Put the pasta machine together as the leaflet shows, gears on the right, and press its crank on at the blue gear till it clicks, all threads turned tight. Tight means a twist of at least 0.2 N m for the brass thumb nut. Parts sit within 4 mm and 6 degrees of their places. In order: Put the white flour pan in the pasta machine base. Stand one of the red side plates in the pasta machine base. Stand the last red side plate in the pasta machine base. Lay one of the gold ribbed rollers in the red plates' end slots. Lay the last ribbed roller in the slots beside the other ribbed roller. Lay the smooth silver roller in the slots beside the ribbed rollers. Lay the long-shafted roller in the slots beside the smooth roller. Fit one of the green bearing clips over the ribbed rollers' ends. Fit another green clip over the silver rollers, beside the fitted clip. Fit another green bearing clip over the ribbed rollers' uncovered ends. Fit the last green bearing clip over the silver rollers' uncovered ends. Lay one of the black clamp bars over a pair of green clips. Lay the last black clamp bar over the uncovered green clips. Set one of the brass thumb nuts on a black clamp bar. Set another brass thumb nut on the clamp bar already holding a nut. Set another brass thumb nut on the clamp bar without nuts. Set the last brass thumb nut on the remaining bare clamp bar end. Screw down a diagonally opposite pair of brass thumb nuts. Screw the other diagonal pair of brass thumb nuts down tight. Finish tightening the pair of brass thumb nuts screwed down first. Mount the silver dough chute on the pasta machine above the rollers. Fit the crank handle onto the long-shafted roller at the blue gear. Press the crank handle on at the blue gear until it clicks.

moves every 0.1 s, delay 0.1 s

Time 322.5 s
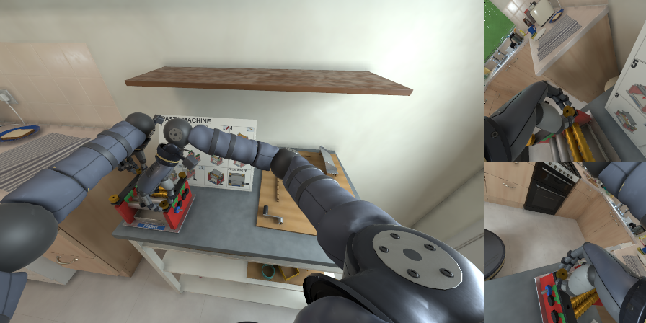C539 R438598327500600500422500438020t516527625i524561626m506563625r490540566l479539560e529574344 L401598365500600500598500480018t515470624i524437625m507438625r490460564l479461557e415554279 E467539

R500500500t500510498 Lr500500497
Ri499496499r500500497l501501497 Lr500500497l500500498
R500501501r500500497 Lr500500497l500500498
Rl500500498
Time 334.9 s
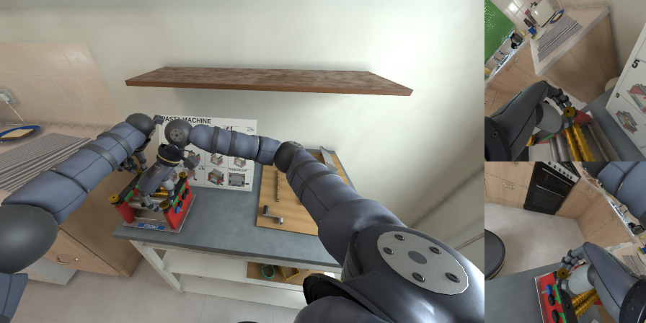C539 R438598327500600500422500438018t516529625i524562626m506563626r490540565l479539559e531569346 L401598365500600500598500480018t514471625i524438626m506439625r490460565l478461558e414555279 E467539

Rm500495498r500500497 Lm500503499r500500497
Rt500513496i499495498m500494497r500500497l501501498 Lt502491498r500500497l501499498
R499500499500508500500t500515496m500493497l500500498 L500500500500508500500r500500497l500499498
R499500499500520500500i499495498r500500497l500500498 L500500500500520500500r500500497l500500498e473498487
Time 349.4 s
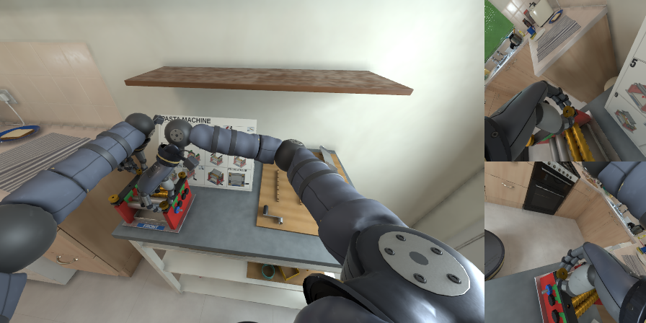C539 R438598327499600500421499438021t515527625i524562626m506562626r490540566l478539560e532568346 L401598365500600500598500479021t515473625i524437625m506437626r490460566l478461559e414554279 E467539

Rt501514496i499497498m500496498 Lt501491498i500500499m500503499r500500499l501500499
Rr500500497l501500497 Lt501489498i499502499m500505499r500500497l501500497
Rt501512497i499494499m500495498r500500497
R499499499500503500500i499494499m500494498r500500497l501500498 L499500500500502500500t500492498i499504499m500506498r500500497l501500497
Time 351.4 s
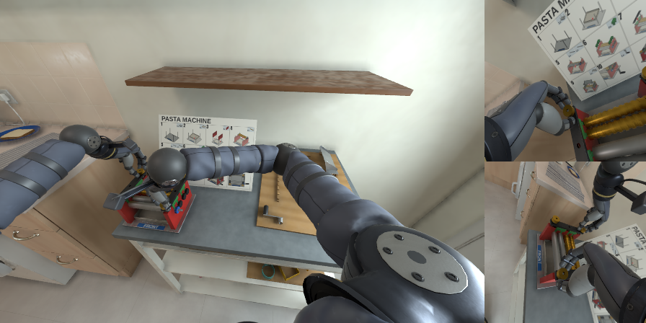C539 R438599327500600500419500558026t514525625i524566626m506566626r490541558l478540552e530570345 L401599365500600500507500400026t516474624i524432625m506434625r490460558l478460552e390560262 E467539

R501499501499451500500t501501500i500501500m500502500r500500503l501499502e520493503 L500499501500451501500t499500500r500500504
R500499501499451501500r500500504l501498503 L500499500500451501500r500501503
R500499501500452501500l501499505 L500499500500452501500r500500502l500500502
R500500500500456501500t500505500i500494500m500494499r500499506l500500505 L500500500499455500500t500494500i500505500m501505500r499500505l500500504
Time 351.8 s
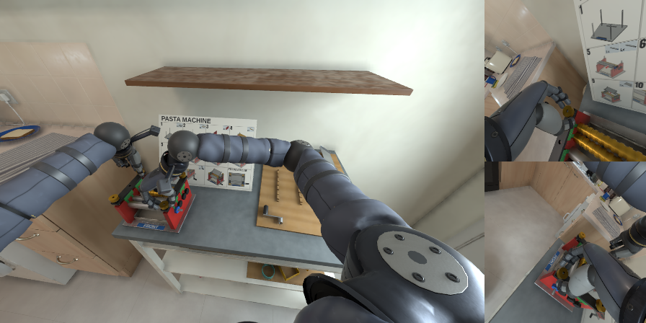C539 R438598327501600500402501482028t515525624i524568626m506568626r490541561l479539555e537569346 L401598365501600501576500435028t515475624i524432625m506432625r491460562l479461555e401558272 E467539

R499500500499464501500 L500500500499463500500l500500504e541487525
R499500499499474500500t500505500i500494500m500494500 L500499499499473501500t500495500i500505500m500505500r500500503
R499499499500486500500t500499500i500494500m500500501 L500498499500486501500t500501500i499500500m500505500
Rt500504499i499498499m500499499 Li500499500m500505500
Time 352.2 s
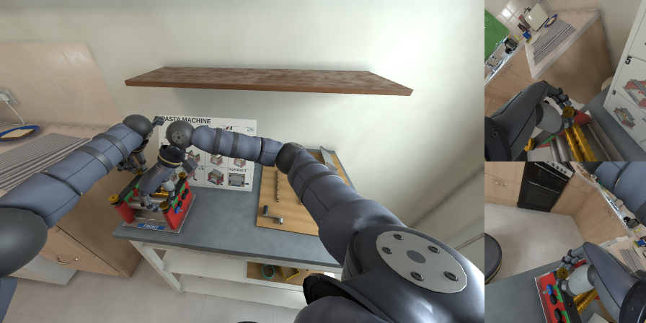C539 R438599327500600500419500441021t515528625i524563626m506563625r490540566l478539559e532570345 L401599365500600500597500477020t514472625i524437626m506437625r490460566l479461559e413554278 E467539

Rt500510497i499497498m500497498r500501498l501500498 Lt501494499i500503499m500502499
Rt501515496i499496498m500495498r500500497 Lt501488497i500505499m500502498r500499498l500500498
Rr500500497l501501497 Lt501491498i499504499m500501498r500500497l501500497
Rt501510498m500497499r500500497 Lt501492498m500503498r500500497
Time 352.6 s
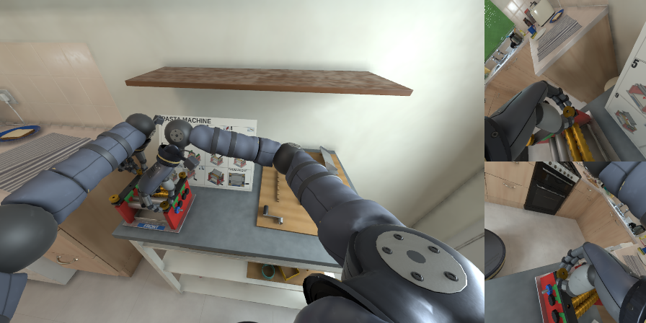C539 R438599327500600500422500438019t515528624i524562625m506562625r490540564l479539558e531570345 L402599365500600500598500480019t514471625i524437625m507438626r490460566l479461559e414554279 E467539

Rt501508498i499496499r500500497l501500498 Lt502491498i499505499m499504498r500500497l501499497
Rt501509498r500500497l500500498 L500500500r500500497
Rr500500497l500500498 Lt502490498r500500497l500500498
Rl500500498 Lm500504499r500500497l500500498
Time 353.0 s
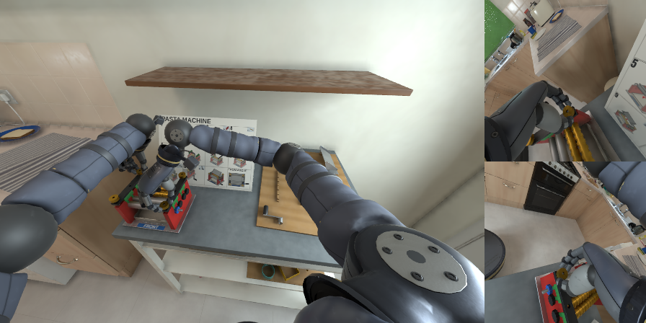C539 R438599327500600500422500438019t515528624i524562625m506562625r490540561l479540555e531570345 L402599365500600500598500480018t514471625i524437626m506438625r490460562l479460555e414554279 E467539

Ll500500498
R500500500500501500500r500501498l500501498 L500500500499501500500t502490497i499506498r500499497l500499498
R500500500500510500500 L500500501500509500500
R500500500500521500500 L500500500500521500500t502489497l500499499
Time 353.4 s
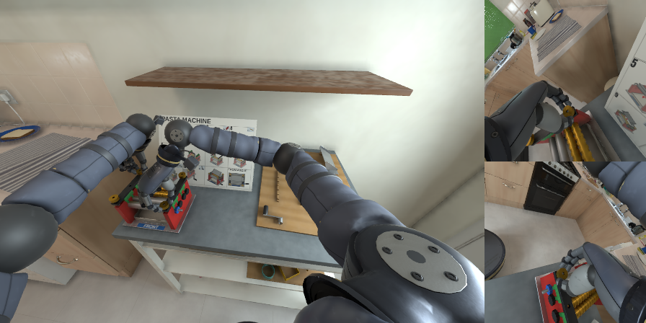C539 R438599327500600500421500438019t515528624i524562625m506562625r490540558l479540553e531570345 L402599365500600500598500479018t514470625i524437626m506438625r490460558l479460553e415554279 E467539

R500500500500533500500i500497499r499501499l500501499e517493503 L500500500500533500500t502488497m500504498r499499499l500499499e462503479
R500500500500542500500e515495502 L500500500500542500500t502487496i499507498m500505498
R500500499500546500500 L500500500500547499500r499499499l500499499
R500500500500548500500t501510497i499496499m499496498r500502499 L500500500500548499500t501487497r500499499
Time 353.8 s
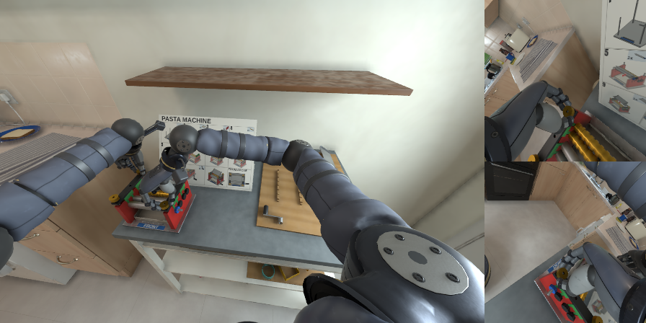C539 R438598327500600500402500479019t515528624i524562625m507563625r490541557l478541551e538569346 L402599365499600500579500438018t515470624i524437625m506438625r490458557l478459551e400556272 E467539

R500500500500548500500t502512497i499495499m499495498 L500500500500548499500e477507479
R500500500500547500500 L500500500500546499500e485501486
R500500500500544500500t502509498 L500500500501543499500t501490497i499506498m500504498r500499500
R500499500500535500500t501504499i500498499m500498499 L500500500501535500500t500496499i500502500m500502500
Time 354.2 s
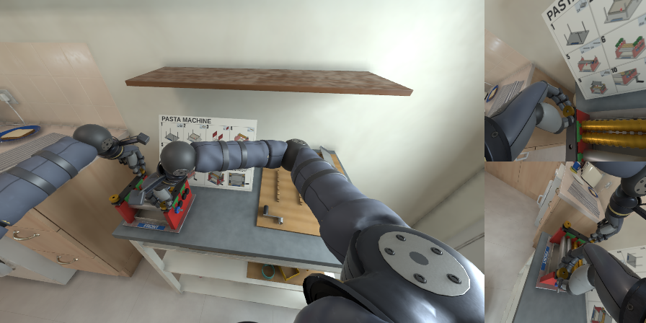C539 R438599327500600500412500548019t514529624i524562626m506563625r490543556l478542551e533568346 L402599365500600499519499402018t514470625i524437625m506438625r490458556l478458551e390558263 E467539

R500499500500525499500t500499500i500501500m500501500 L501500500501524500500t500501500i500499500m500499500r500501500
R501500500500508499500t500498500i500502500m500502500 L501500500500507500500t500501500i500498500m500498500r500501500
R501500500500491499500t500497500i500504500m500503500 L501500500500491500500t500502500i500497500m500497500
R501501500500474499500t500497500i500504500m500503500 L501500500499475501500t500503500i500496500m500496500e499503497
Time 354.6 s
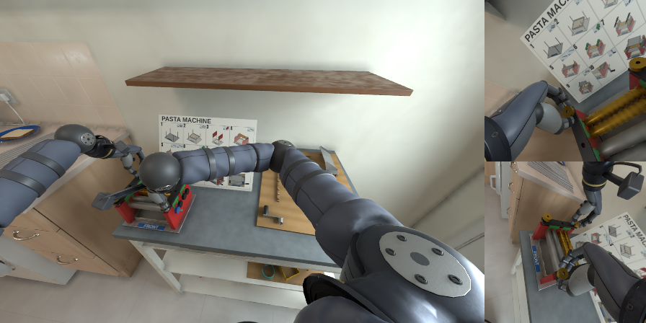C539 R438599327499600500435500576022t514527624i524563625m506564625r490543556l478542551e526568345 L402599365500600500485500401021t514472625i524436626m506437625r490458556l478458551e391560263 E467539

R501501500500462499500t500499500i500504500r500499501l500499501 L500500500499462500500t500503500
R501500500500456500500t501500500r500498504l501498503 L500500500500455500500m500497500r500501502l500501501e508499508
R501499500500454501500m500501500r500499503l501498505e522496502 L500499500500453501500r500503503l501503503
R501500500499453501500r500499506l500499503 L500500500500453501500t501500500r500501506l500501504
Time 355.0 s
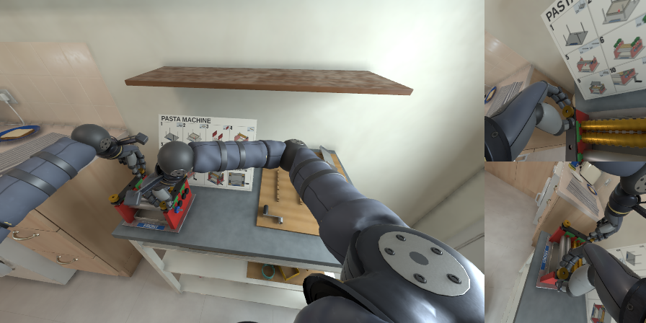C539 R438598327501600500406501535028t514525624i524568625m506567625r490542558l478540552e535568346 L402598365501600500534499406028t514475625i524432626m506433625r490458557l478458551e391560264 E467539

R500500501499452500500l500500502 L499499500500453501500r500500504l500501503
R499500501499453500500t500503500i500497500m501498500r500499506l500500504 L500500500499453501500t501496500i500503500m500502500r500499506l501501506
R499499500499459501500t500505500i500495500m501495500 L500500500499459501500t500493500i500506500m500505500l501501505e541487525
R500500500500468501500t500505500i500495500 L500500500499468501500r500500503
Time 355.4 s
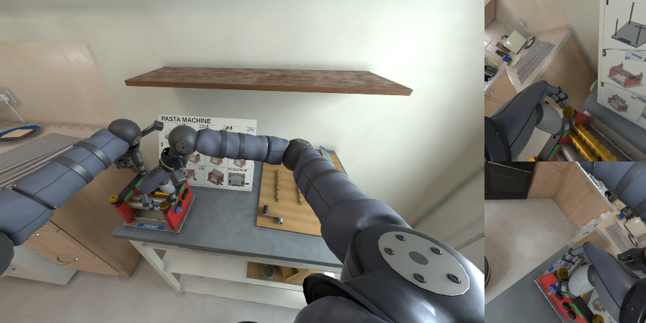C539 R438598327501600500409501459025t515527624i524566625m506567625r490540565l478539558e534569346 L402599365501600500590499457025t515473625i524433626m506433625r490460564l479461558e408556276 E467539

R500499500500481501500t500499500i499494500m500495500 L500498499500480501500t500497500i500506500m500505500
R499499499500492500500t500499500i499494500m499500500 Lt501499499m500505500
R499500499t500502500i500499500m500499500 Lt501494499i499503499m500502499
Rt500508499i500499499m500497499r500500499 Lt501489497i499504498m500502498r500500498l500500498
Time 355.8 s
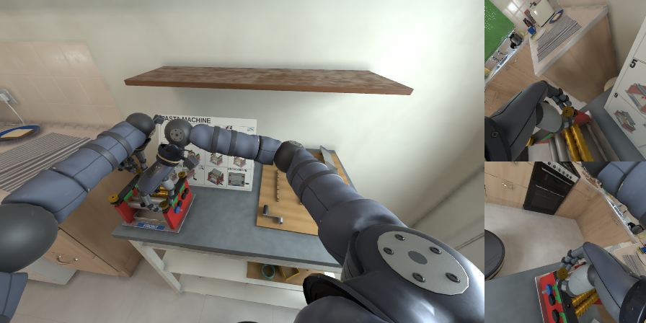C539 R438598327500600500422500438021t515527625i524561626m506563626r490540566l478539559e531569346 L401598365500600500598500480020t514472625i524437626m506437626r490460566l479461559e415554279 E467539

R501500500t500510498i500499499r500500497l501500497 Lt501484496i499506498m500503498r500500497
Rt500508498 Lt501486496i499507498m500504498r500500497l501500497
Rt500508498i499497499r500500497 Lt502488497m500505498r500500497
R500501500t500508498i499496499m500496498r500500497l500500498 Lr500500497l501499497
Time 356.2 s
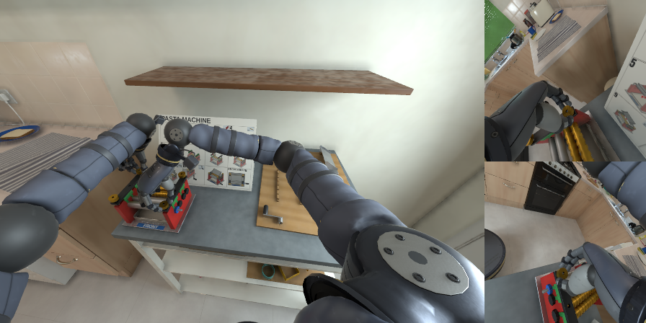C539 R438598327500600500422500438019t515529625i524562626m507563625r490540564l479539557e531569346 L402598365500600500598500479018t514469625i524437626m506437625r490460563l479461557e415554279 E467539

Rr500500497l500500498 Lr500500497
Rr500500497l501501498
Rr500500497l501501498 Lr500499497l500500498
hold
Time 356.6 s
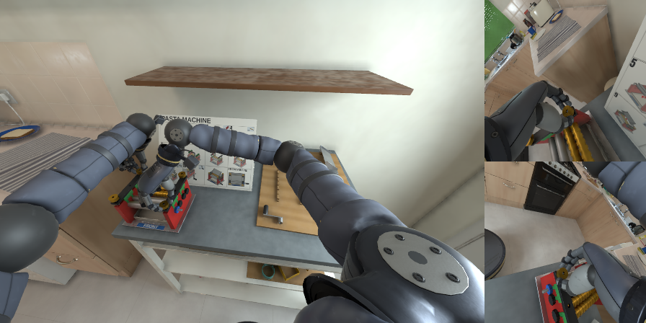C539 R438598327500600500422500438019t515529625i524562626m507563625r490540560l479540554e531569346 L402598365500600500598500479018t514470625i524437626m506437625r490460560l479460554e415554279 E467539

R500500500500505500500r500501498l500501498 L499500500500504500500
R500500500500515500500e511495502 L499500500500515500500r499499498l500499499
R500501500500527500500 L499499500500527500500
R499501500500538500500t501509498r499501499l500501499 L499500500500538500500e460501478
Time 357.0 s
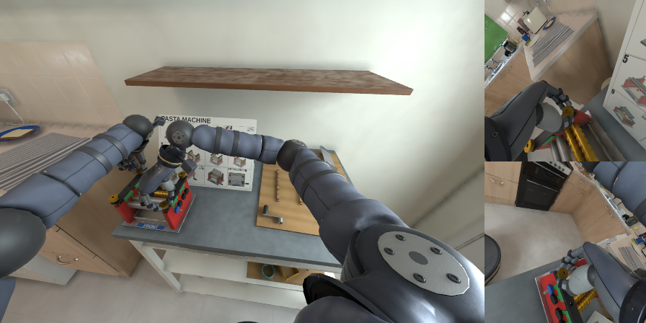C539 R438598327500600500413500451019t514529624i524562626m507563625r490541558l479541552e533568346 L402598365500600500594500465018t515470625i524437626m506437625r490458557l479460552e411555278 E467539

R500501500500544500500m499495498e510507499 L499500500500545499500t500487496r500499499l500499499
R500501500500548500500t502511497i499495498m499494498r500501499e499519496 L500500500500549499500
R499501500500551500500m499493498r500501499 L500500500500551499500
R500500500500549500500 L500500500500549500500e481506483
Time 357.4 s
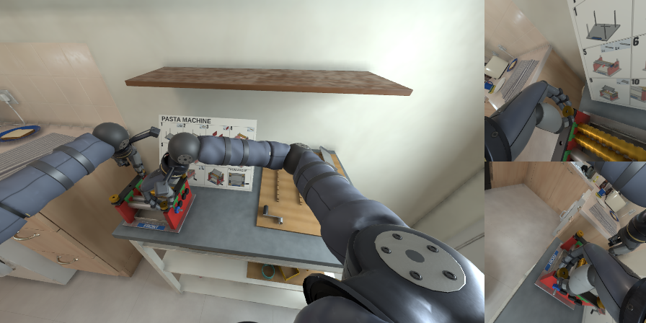C539 R438599327500600500401500516018t514530624i524561625m506563625r490542557l478542551e537571346 L402599365500600499551499414018t516470625i524437626m506438625r490458556l478458551e395556268 E467539

R500500500500546500500r500501499 L500500500501546500500
R500500500500539500500t501506499i500497500m500497499 L500499500501539499500t500493498i499504498m500502499
R500500500500529499500t500501500i500499500m500499500r500499500e476495497 L500499500501529499500t500499500i500501500m500501500
R500500500500515499500t500499500i500501500m500501500 L500499500501515499500t500502500i500499500m500499500
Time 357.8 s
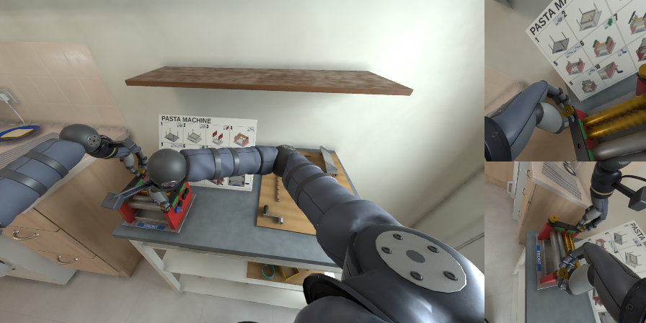C539 R438598327499600500429500571019t515529624i524562626m506563625r490543556l478542551e528572345 L402599365500600500491500400018t516470625i524436626m506437625r490457556l478458551e390559263 E467539

R501500500501497500500t500498500i500503500m500503500 L500499500500498500500t500503500i500498500m500497500
R501501500500480500500t500497500i500504500m500504500 L501500500500481500500t500503500i500497500m500496500
R501500500500466499500t500497500m500503500 L501500500500466500500t500504500i500496500m500496500e500504499
R501500500500458500500i500503500r500500501l500500501 L501500500500458500500m500498500r500501502l500501501
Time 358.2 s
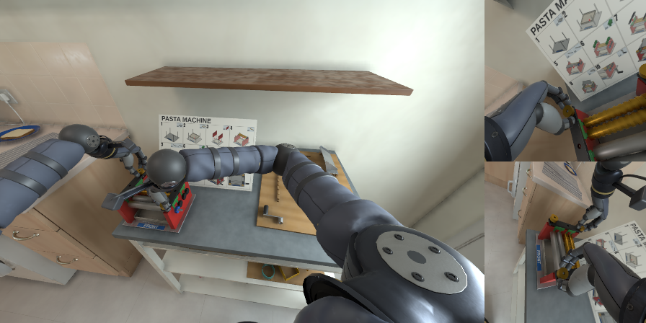C539 R438599327500600500421500562025t514526625i524565625m506567626r490542556l478542551e528571345 L401599365500600500503500400025t516473625i525433626m506434625r490457556l478458551e390559263 E467539

R500500500499453500500r500499502l500498504 L501500501500454500500t499501500i499499500r500501504l500502504
R500500500499451500500t501500500i500502500r500499506l500499503e519494503 L500500501500451501500l500501503
R500499501499451501500r500499504l500498505 L501499501500450501500m500499500r500501506l501501505
R500498501499451502500t500502500i500499500m500499500r500500507l501498505 L501499500499451500500t500498499i500503499m501500500
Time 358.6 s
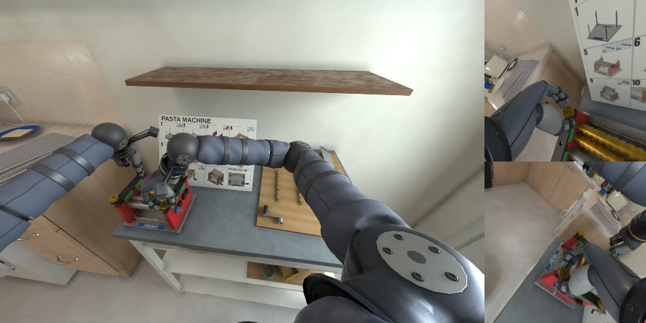C539 R438599327501600500400501497028t515525625i524568626m506568625r490540561l478541554e537569346 L401599365500600500567500426028t515475625i524431626m506432625r490459560l478460554e395559267 E467539

R499499500499456502500t500506500i500494500m500495500l501499505 L501500499499456500500t500494499i500507499m500504500r500501505l501501504e542488527
R499499500500465501500m500495500 L500500499499465501500t500495500i500506500
R499499499500477500500t500505500i500494500m500494500l500500501 L500499499499478501500i500504500m500505500l500500502
R499499499500490500500t500502499i499498499m500499499 L500499499500490501500t500502500m500504500
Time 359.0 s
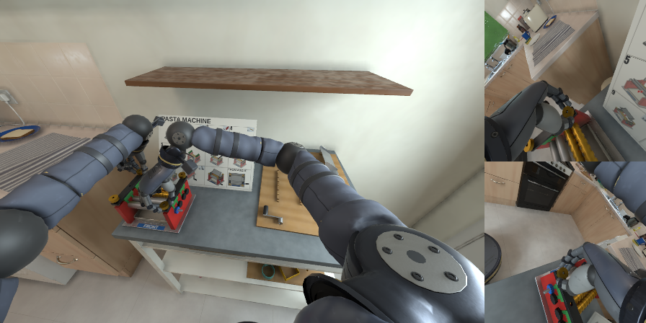C539 R438599327500600500419500442020t515529625i524563626m506564626r490541566l479539560e533570345 L401599365500600500597500475021t515472624i524437626m506435625r490460566l479461559e411555278 E467539

Rt500506498i499498499m500497498r500500499l500500499 L500500499t501498499m500501499
Rt500511497i499497499m500496498r500500497l501500497 Lt501492498i499504499m500502499r500500499l500500499
Lt501487497i499505498m500503498r500500497l501500497
Rt499509498m500497499r500500497l501500497 Li499506498
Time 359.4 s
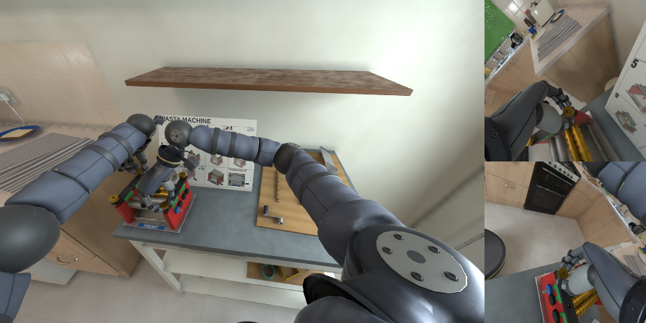C539 R438599327500600500422500438019t516529624i524562625m506563625r490541564l479539558e531570345 L401599365500600500598500480019t515471624i524437625m506437625r490460565l479461559e415555279 E467539

R500499499500503500500r500500497l500500497 L500500500500503500500t501493498i499504499m500503499e496496499
R500499499500513500500r500500497 L500500500500513500500t500499500i500501500m500501500r500500501l500500501
R500500500500524500500r500500497l500500498 L500499500500525500500t500502500i500499500m500499500r500500502
R499500500500536500500t501508498r500500497l500501498 L500500500500536499500t500503500i500497500m500498500
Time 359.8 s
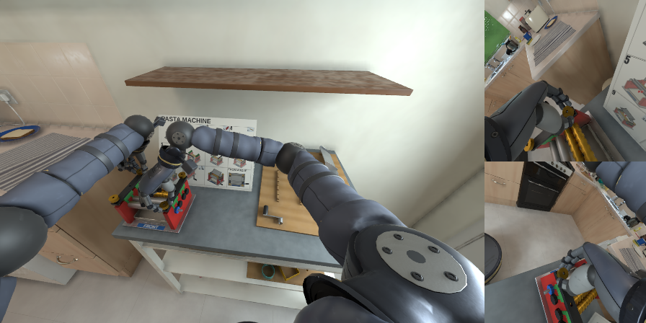C539 R438599327500600500414500449019t514530624i524562625m506564625r490540561l479539555e533570345 L402599365499600500594501467020t515471624i524437625m506436625r490460564l479461558e411554278 E467539

R499499500500544500500 L499500499500544499500t500503500i500496500m500497500l500500501
R500500500500547500500 L499500499500547499500i500497500
R500500500500548500500t502511497i499496499m500494498r499501498l500501499 L499500499500547499500i500497500m500498500e472506478
R500499500500548500500 L500500500500547500500r500500501
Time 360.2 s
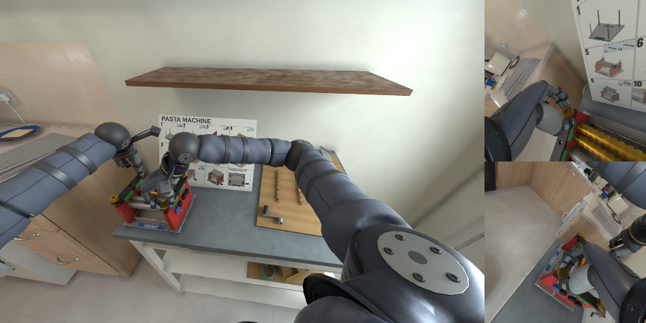C539 R438599327500600500402500520018t514530624i524562625m506564625r490541558l479540553e537568346 L402599365500600499548499412027t515474624i524433625m506433625r490460565l479461559e393558266 E467539

R500499500500547500500t501510498m500495498r500501499 L500499500501547500500m500499500l500500501e487505489
R500499500500538500500t500504499i500498499m500498499 L499500500501538499500
R500499500500525500500t500499500i500501500m500501500r500499501l500499501 L499500500501525499500e499502500
R500499500500508500500t500498500i500502500m500502500r500499501 L501500500500508499500
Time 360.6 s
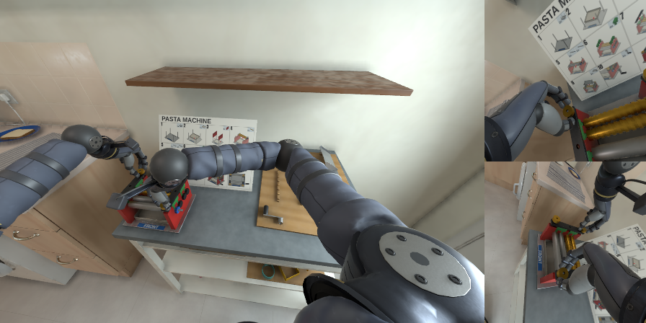C539 R438599327499600500425500566019t514529624i524562625m506565626r490541557l478541552e530568346 L402599365500600500497500400028t515475624i524432625m506432625r490460566l479461560e390559263 E467539

R501500500500491499500t500497500i500503500m500503500 L501499501500491500500
R501501500500473499500t500497500i500504500m500504500 L501500500500473500500e501502501
R501501500500460500500i500505500m500502500r500500501 L500500500500460500500
R501500500500454500500t501499500i500503500r500500503l501500502 L501500500500454500500
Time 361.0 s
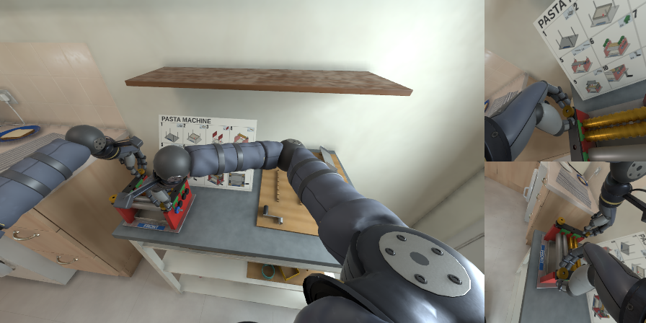C539 R438599327500600500412500548027t514526625i524566625m506569626r490540558l478540553e531568346 L402599365500600500519500402028t515475624i524432625m506432625r490460566l479461560e390559263 E467539

R500499500500452500500r500500504 L500499501500452501500
R500499500499452501500r500499503l501499505 L500499501500452501500
R500500501499452501500r500500502 L500499500500452501500
R499500501499457501500t500506500i500495500m500494500r500500504l500500504 L500499500500456501500t500495500i500505500m500505500
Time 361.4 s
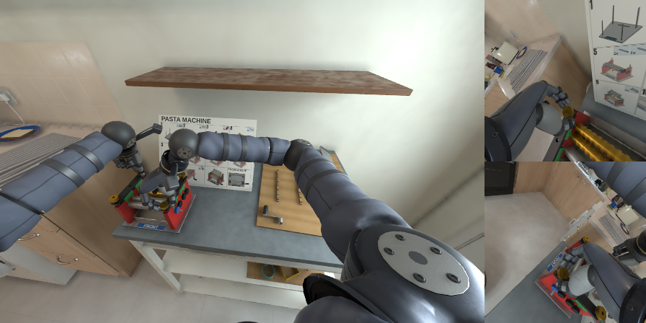C539 R438599327501600500402501479028t515525625i524568625m506569626r490540562l479539557e538568346 L401599365501600500578500438028t515475624i524432625m506432625r490460566l479461560e398558270 E467539

R499500500499465501500 L500500500499464500500
R500500499500476501500t500505500i500494500m500494500 L500500499499476500500t500495500i500505500m500505500
R500500499500489500500t500500499i500494500m500494500 L500499499500489501500t500501500i500505500m501500500
Rt500504499i499498499m500498499 Li500503500m500500499
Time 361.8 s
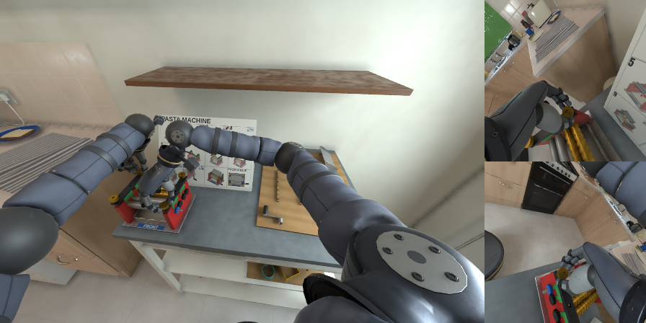C539 R438599327499600500421499438020t515528625i524563626m506563626r490540566l479539560e532570345 L401599365500600500598500479020t515471625i524437626m506436626r490460566l479461560e414556279 E467539

Rt501509498i499497499m500497498r500500499l500500499 L500500499t501495499i499502499m500503499l500500499
Rt501514496i499497498m500496497r500500497l500500497 Lt501489498i499502499m499504499r500500497l500500497
Rt501514496i499495498l501500497 Lt501493498i499501499m500502499l501500497
R500499499500499500500t500506499i500497499m500497499r500500499l501500500 L500500499500498500500t500498500i500501500m500501500r500500499l501500500
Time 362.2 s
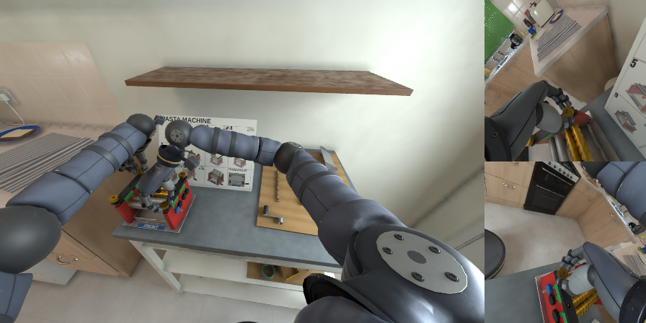C539 R438599327500600500422500438018t515530624i524563625m506562625r490540564l479539558e531570345 L402599365500600500598500480019t515471624i524437626m506437625r490460564l478461558e415556279 E467539

R499499499500496500500t500498500i500499500m500499500r500500502l500500502e499495501 L500500499500495500500t500502500i500501500m501500500r500500502l500500502
R500499499500494500500t500497500i500501500m500501500e496497500 L500499499500495500500t500503500i500499500m500498500
R500499499500496500500t500497500i500503500m500503500 L500499500500496500500t500504500i500498500m500497500
R500496499500500500500t500496500i500504500m500504500 L500497500500500500500t500505500i500496500m500496500
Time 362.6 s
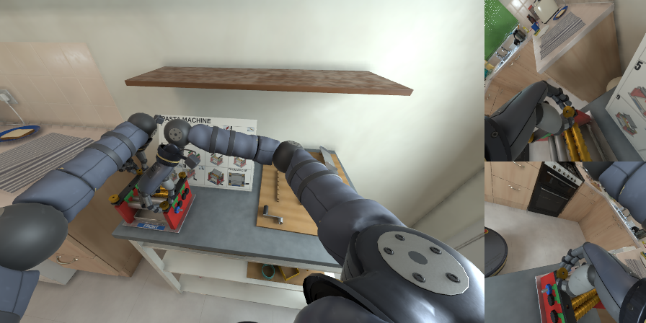C539 R438599327500600500425500433022t515527624i524564625m506564625r490540565l479539559e531569345 L401599365500600500599500485023t514473624i524436626m507435625r490460565l479461559e417555280 E467539

R500490500500505500500t500496500i500505500m500506500 L501491500500505500500t500502500i500494500
R501485502501505500500t500498500m500504500r500500501 L500487498500506500500i500496500m500498500e487491496
R501484504501501500500e501495501 L499486496e487489495
R504486511502494500500t500501500e499492501 L497488491502502500500m500499500r500500501e480491489
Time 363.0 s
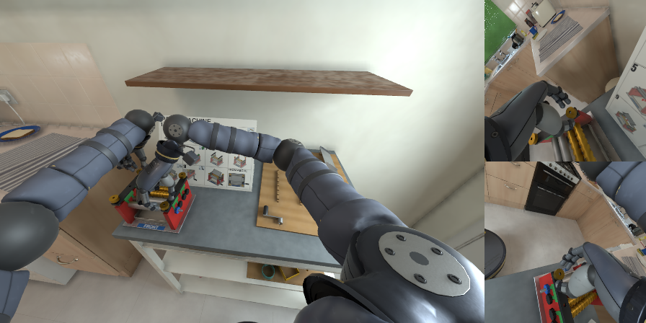C539 R438595328500600500422500437031t515523624i524569625m506569625r490540566l479539559e531568346 L402595365500600500598500480030t514476624i524431626m507432625r490460565l479461559e415554280 E467539

R508489522504487500500e498490502 L496491482503502500500e464495483
R511492533505481501500e496491501 L493494470503502500500e455499474
R513498539504477502500e493494500 L491496460503502500500e452502467
R509501542503475501500 L491499455502503498500e454504463
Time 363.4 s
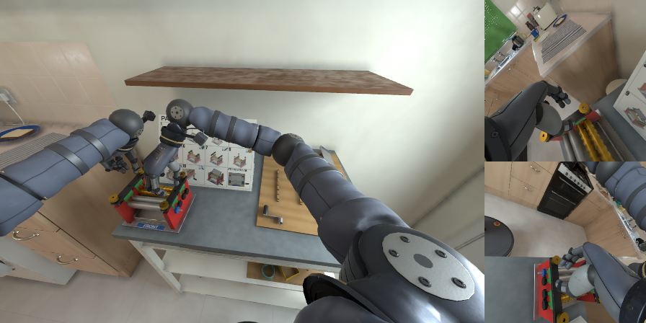C539 R442590339498600505438503422031t515524624i524570625m506569625r490540566l479539559e530563346 L399591355499600505597502477031t514476624i524430626m507431625r490460566l479461559e402550272 E467539

R502502543501475500500 L492502455500503497500
R497504536499477498500 L494503461498501498500
R495505527497481496500 L498503470495497500500
R497507517497486496500 L501505480495495501500
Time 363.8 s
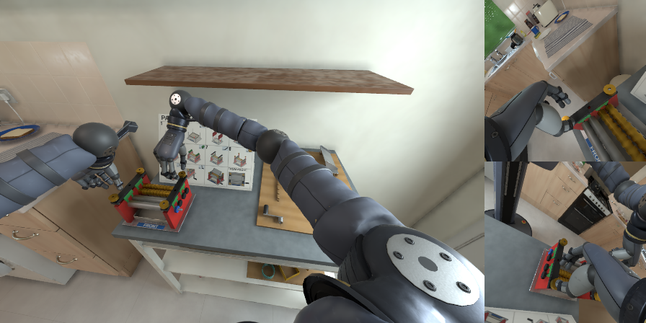C539 R443591356496600503469502405030t515524624i524570625m506569625r490540566l479539559e519559344 L397591338501600505597500475031t514476624i524430626m507431625r490460566l479461559e385552258 E467539

R499509509498492497500 L503509490496496501500
R500512505499496498500 L502511496
R500513502500497499500e493500497 L501512499499498500500e501492501
R500511500t500505500i500495500m500495500e500503499 L500510499t501495500i499506500m500505500
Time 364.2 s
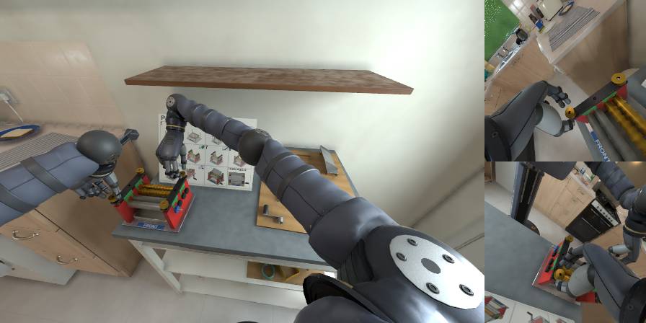C539 R443596359500600499481499402030t515524624i524570625m506569625r490540566l479539559e506557340 L397596333500600500598500481031t514476624i524430626m507431625r490460566l479461559e384552257 E467539

R500505499501501500500e502504501 L500504500500501500500
Rt500505500i500495500m500495500e502501502 Lt500495500i500507500m500505500
R500500500500501500500t500500499i500495500m500495500 Lt500500499i500507500m500505500
Rt500499500i500495500m500495500 Lt500501500i500502499m500505500
